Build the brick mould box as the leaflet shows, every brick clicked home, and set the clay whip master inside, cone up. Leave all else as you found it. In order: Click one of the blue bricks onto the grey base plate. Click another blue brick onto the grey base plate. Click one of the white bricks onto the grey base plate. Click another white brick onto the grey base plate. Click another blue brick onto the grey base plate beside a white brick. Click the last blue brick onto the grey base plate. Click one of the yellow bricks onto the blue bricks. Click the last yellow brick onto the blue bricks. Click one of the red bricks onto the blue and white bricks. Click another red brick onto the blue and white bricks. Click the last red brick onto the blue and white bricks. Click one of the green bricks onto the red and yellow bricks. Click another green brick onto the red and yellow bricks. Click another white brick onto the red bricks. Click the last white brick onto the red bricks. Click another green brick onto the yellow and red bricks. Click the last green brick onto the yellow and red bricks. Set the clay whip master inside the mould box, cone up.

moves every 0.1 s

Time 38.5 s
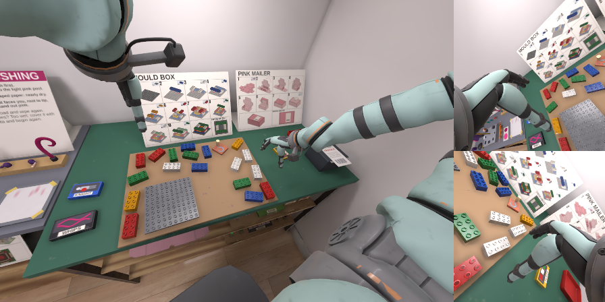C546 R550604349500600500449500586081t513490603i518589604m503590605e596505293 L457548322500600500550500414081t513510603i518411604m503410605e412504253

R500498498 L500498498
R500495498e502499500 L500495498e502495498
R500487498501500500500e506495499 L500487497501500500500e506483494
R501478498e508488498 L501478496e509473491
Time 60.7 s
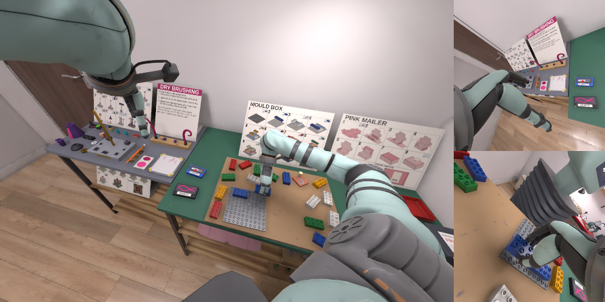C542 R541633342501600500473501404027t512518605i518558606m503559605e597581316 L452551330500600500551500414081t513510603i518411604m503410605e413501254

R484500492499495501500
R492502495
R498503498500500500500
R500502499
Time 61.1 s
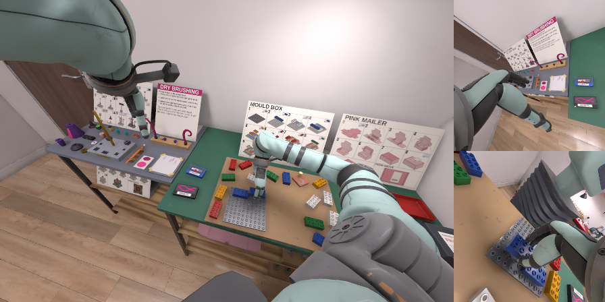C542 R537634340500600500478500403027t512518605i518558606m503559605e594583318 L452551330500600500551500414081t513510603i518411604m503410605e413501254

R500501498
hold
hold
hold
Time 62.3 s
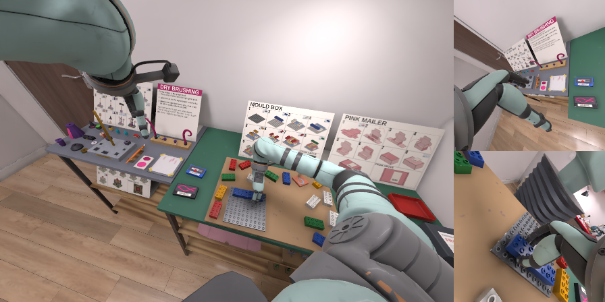C542 R537641340500600500477500403027t512518605i518558606m503559605e592588317 L452551330500600500551500414081t513510603i518411604m503410605e413501254

hold
R500501499
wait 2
Rt501515496i499490497
R500501499t503525492i499483494m500492497
R500502498t504532487i499479492m500490496
R500503498
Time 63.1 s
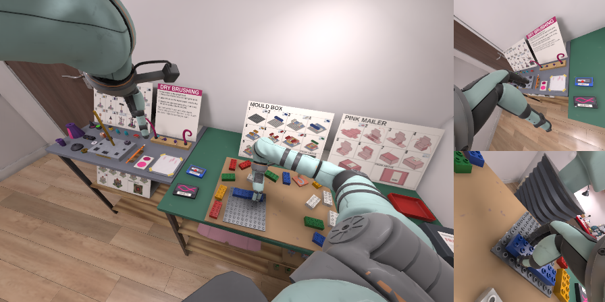C542 R536642340500600500477500403025t512519604i517557605m503558605e592588317 L452551331500600500551500414081t513510603i518411604m503410605e413501255

R500505499t504533487i499478492m501489497
R500508499t504532487
R500510498
R500511499
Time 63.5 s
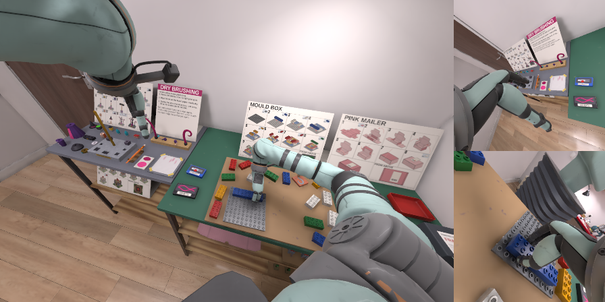C542 R536643341500600501477500403025t512519604i516556605m504557605e592589317 L452551331500600500551500414081t513510603i518411604m503410605e413501255

R500511499
R500511499
hold
hold
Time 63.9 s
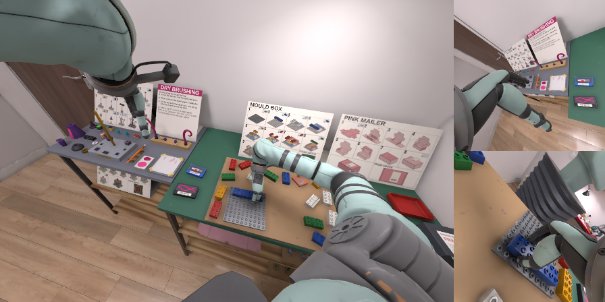C542 R536643341500600500477500403025t512518604i516556605m504557605e592589318 L452551331500600500551500414081t513510603i518411604m503410605e413502256

R500506499t503526492i501484495m500493498e498507497
R500501499t501509499i500494499m500497500e499504498
R500499499t500499500i500501500m500501500
R500498499t500499500i499501500m500501500
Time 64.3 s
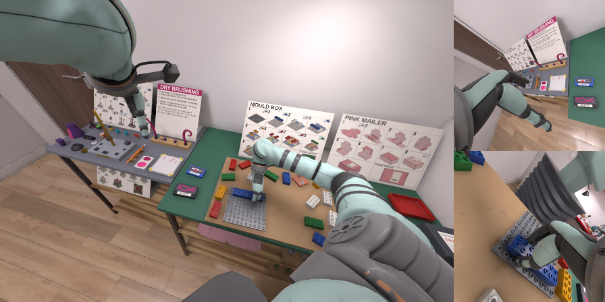C542 R536643340500600500477500403029t512517604i516558605m504558605e592589316 L452551331500600500551500414081t513510603i518411604m503410605e413501255

R500493498t500499500i499501500m500502500
R500487498t500498500i499501500m500502500
R500485498t500495500i500505500m500505500
R501486498500501500500t500494500i501509500m500507500
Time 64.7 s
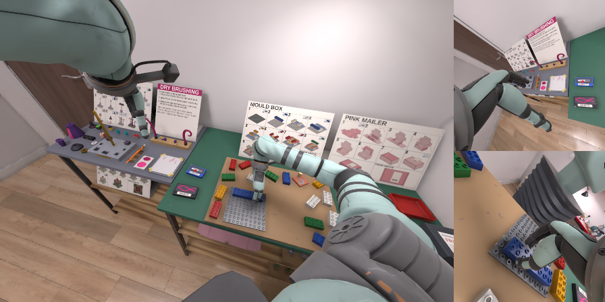C542 R536638340500600500476500403035t512513604i516561605m504562605e593587317 L452551330500600500551500414081t513510603i518411604m503410605e413501254

R509486496500507500500t500496500m500506500
R520487493500514500500i502504500
R531492490500521500500t501500500
R539497487500526500500i501500500e536490463
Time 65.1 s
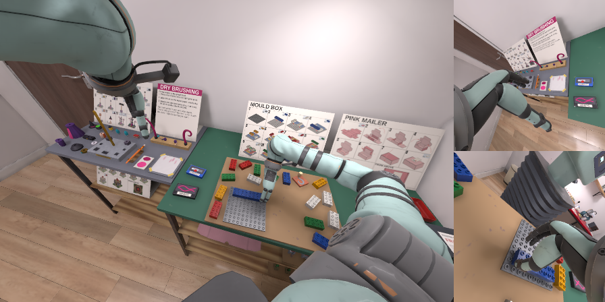C542 R547634337500600500453500412043t513511604i518567605m504567605e603581310 L452551330500600500551500414081t513510603i518411604m503410605e413501254

R543498486500530500500t500501500
R544499485499532500500
R545499485499532500500
R545499485500532500500
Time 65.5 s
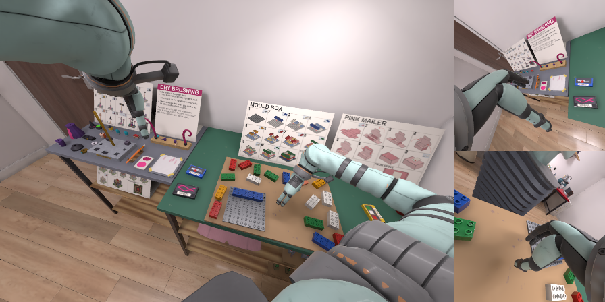C542 R566634331499600500417499444043t512511604i518567605m504567605e618575289 L452551330500600500551500414081t513510603i518411604m503410605e412501255

R545499485500532499500
R546499485500532499500
R546499485500532499500e507502447
R546499485499531499500
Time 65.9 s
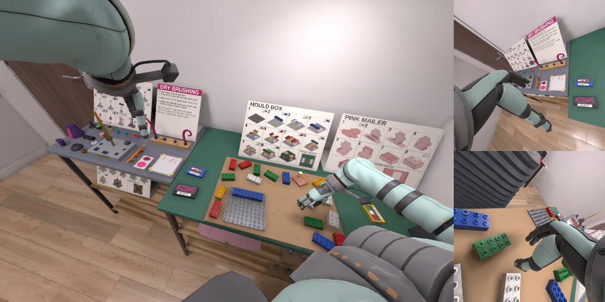C542 R586634325500600500400500490043t512511604i518567605m504567605e623574264 L452551331500600500551500414081t513510603i518411604m503410605e412501255

R545499486499531500500
R544499486500531500500
R539499487500528499500e492510462
R532499489500523499500e491513472
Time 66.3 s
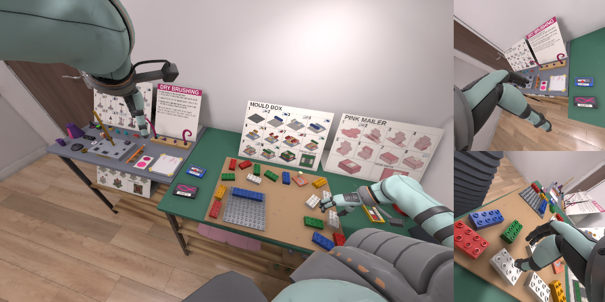C542 R605634320500600500406500534043t512511604i518567605m504567605e622576245 L452551331500600500551500414081t513510603i518411604m503410605e412501255

R522499492500516500500
R514499495500510500500
R506499497500505499500
hold
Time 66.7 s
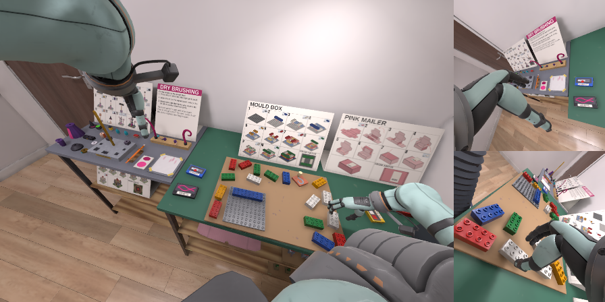C542 R610634318500600500412500547043t512511604i518567605m504567605e620577240 L452551331500600500551500414081t513510603i518411604m503410605e412501255

hold
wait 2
R500498499
R500500499
R499506500
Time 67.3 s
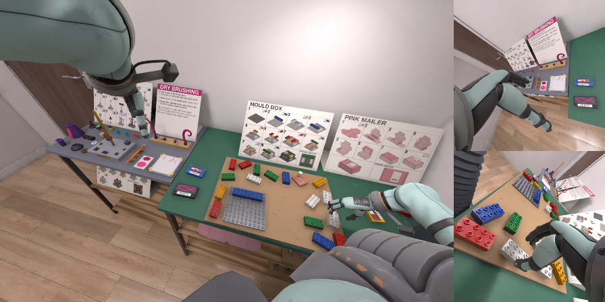C542 R610635318500600500411500546043t512511604i518567605m504567605e620577240 L452551331500600500551500414081t513510603i518411604m503410605e412501255

R498513500
R499515499
R500513499
R499510499
